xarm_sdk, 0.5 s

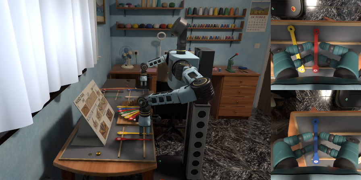R 298 -489 40, 0 0 -100, 0 100 0, 13, tips 19 -15 109, 19 15 109, -19 15 109, -19 -14 109. L 299 392 45, 0 0 -100, -1 100 0, 13, tips 19 15 109, 19 -14 109, -19 -15 109, -19 14 109. Base. Camera 320 1376 662, 3 -95 -32, -100 -3 1
right.set_servo_cartesian([298.1, -489.2, 40.2, 180.0, -0.1, -180.0])
right.set_gripper_position(101)
right.move_thumb(18.6, -14.8, 109.2)
right.move_index(18.6, 14.7, 109.2)
right.move_middle(-18.6, 14.7, 109.2)
right.move_ring(-18.6, -14.4, 109.0)
left.set_servo_cartesian([298.9, 391.7, 45.1, 179.9, 0.1, -179.7])
left.set_gripper_position(99)
left.move_thumb(18.6, 14.7, 108.9)
left.move_index(18.6, -14.5, 109.0)
left.move_middle(-18.6, -14.8, 109.1)
left.move_ring(-18.6, 14.5, 108.8)
base.move(0.0, 0.0, 0.0)

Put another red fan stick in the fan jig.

right.set_servo_cartesian([297.0, -489.2, 9.3, 179.9, -0.1, -180.0])
right.set_gripper_position(103)
right.move_index(18.6, 14.5, 109.3)
right.move_middle(-18.6, 14.6, 109.3)
right.move_ring(-18.6, -14.7, 109.1)
left.set_servo_cartesian([298.8, 391.8, 45.0, 179.9, 0.1, -179.7])
left.set_gripper_position(102)
left.move_thumb(18.6, 14.6, 108.9)
left.move_index(18.6, -14.7, 109.1)
left.move_middle(-18.6, -15.1, 109.3)
left.move_ring(-18.6, 14.4, 108.9)
base.move(0.0, -0.1, 0.0)
